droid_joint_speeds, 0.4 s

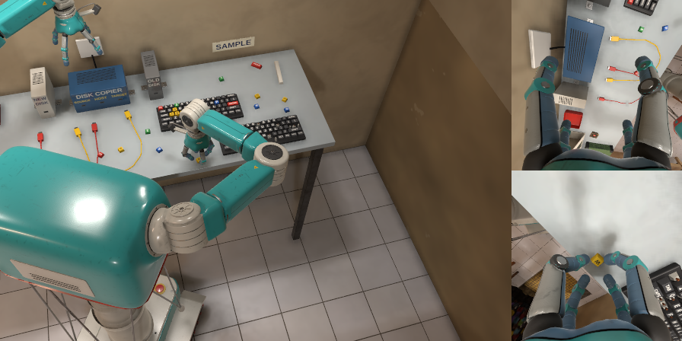R joints 69 44 -70 100 -103 86 -60, 449 -158 854, 0 0 -100, 63 -78 0, 33, tips 0 -23 123, 23 0 124, 0 23 123, -24 0 123. L joints 98 51 -68 67 -80 105 -51, 555 255 1121, 0 0 -100, 0 -100 0, 126, tips 0 73 123, 73 0 123, 0 -73 123, -73 0 123. Torso joints 428. Base. Camera -431 -525 2194, 54 11 -83, 26 -97 5

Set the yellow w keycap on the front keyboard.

[-0.08, -0.05, -0.06, -0.07, -0.09, -0.09, -0.03, 0.91, 0.000, 0.013, 0.001, -0.009, 0.000, 0.001, 0.000, -0.012, 0.001, 0.014, 0.000, 0.001, 0.00, 0.00, 0.00, -0.01, 0.00, 0.00, 0.00, 0.00, 0.000, 0.000, 0.000, 0.000, 0.000, 0.000, 0.000, 0.000, 0.000, 0.000, 0.000, 0.000, 0.000, 0.000, 0.000, 0.000]
